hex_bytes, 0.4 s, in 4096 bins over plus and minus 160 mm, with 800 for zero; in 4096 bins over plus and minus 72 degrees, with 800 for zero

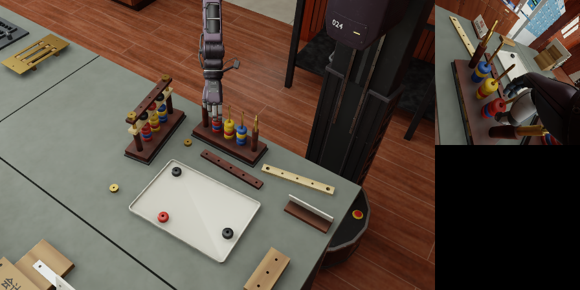R -10 943 974, 0 100 0, -1 0 -100, 38, tips 12 14 104, 20 65 105, 5 65 105, -8 35 50, -18 34 46. Base. Camera 1061, -1 75 66, 100 1 0

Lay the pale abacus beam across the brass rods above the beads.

7FF7FF6098008008008658008008008008008008008008008017E881980B7F581F800800800
